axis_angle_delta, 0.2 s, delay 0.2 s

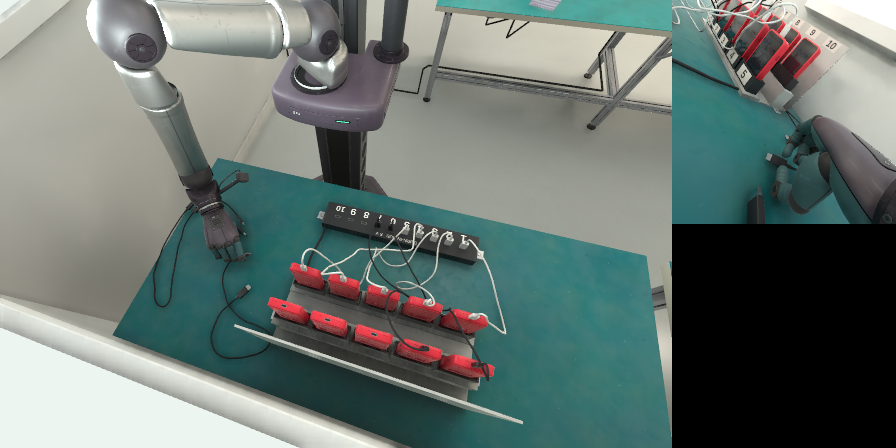R 483 -104 9, 35 26 -90, 63 65 43, 5, tips 17 32 106, 19 60 108, 6 43 74, -10 40 66, -21 39 60. Base. Camera 678 256 754, -42 -18 -89, -28 96 -6

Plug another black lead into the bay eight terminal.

position: 0.2 0.2 -0.3; rotation: 0.79 -0.60 0.12 0.8; gripper: 0.2; thumb: 0.0 -0.1 0.0; index: 0.1 -0.8 0.0; middle: 0.0 0.0 0.0; ring: 0.0 0.0 0.0; little: 0.0 0.0 0.0
base: 0.0 0.0 0.0
